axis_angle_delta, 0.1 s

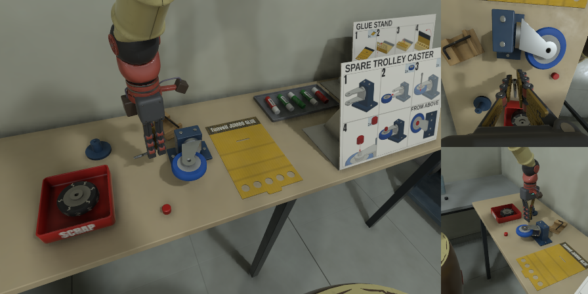R 600 219 87, 2 0 -100, -97 -22 -2, 11. Base. Camera 131 202 562, 66 -23 -72, -26 -96 6

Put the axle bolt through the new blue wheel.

position: -1.0 -0.8 4.0; rotation: -0.97 0.07 0.25 9.6; gripper: 0.0
base: 0.0 0.0 0.0
